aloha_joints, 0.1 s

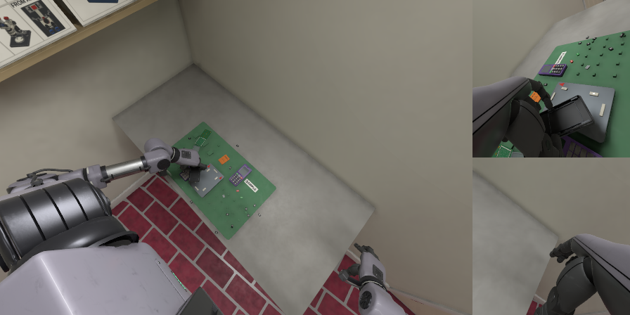R joints -9 36 105 -151 56 -170, 428 -318 131, 0 0 -100, 100 0 0, 96, tips 15 -12 123, 26 105 124, 5 106 125, -16 106 122, -40 102 103. L joints -38 45 114 59 -38 -33, 265 376 66, -3 -3 -100, -79 61 1, 27, tips 15 -18 109, 23 -75 110, 5 -45 63, -12 -43 55, -28 -39 51. Torso joints 621. Base. Head 45 68. Camera 201 40 889, 27 27 -92, 70 -71 0
[-0.666, 0.787, 1.982, 1.031, -0.658, -0.583, 0.28, 0.015, -0.018, 0.109, 0.023, -0.075, 0.110, 0.005, -0.045, 0.063, -0.012, -0.043, 0.055, -0.028, -0.039, 0.051, -0.164, 0.624, 1.832, -2.639, 0.986, -2.959, 1.00, 0.015, -0.012, 0.123, 0.026, 0.105, 0.124, 0.005, 0.106, 0.125, -0.016, 0.106, 0.122, -0.040, 0.102, 0.103, 0.621, 0.000, 0.000, 0.000, 0.777, 1.181]

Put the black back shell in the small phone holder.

[-0.528, 0.735, 1.934, 1.203, -0.917, -0.954, 0.13, 0.016, -0.027, 0.107, 0.023, -0.067, 0.107, 0.005, -0.045, 0.063, -0.012, -0.042, 0.056, -0.027, -0.039, 0.051, -0.164, 0.625, 1.831, -2.636, 0.985, -2.959, 1.00, 0.015, -0.012, 0.123, 0.026, 0.105, 0.124, 0.005, 0.106, 0.125, -0.016, 0.106, 0.122, -0.040, 0.102, 0.103, 0.621, 0.000, 0.000, 0.000, 0.776, 1.181]
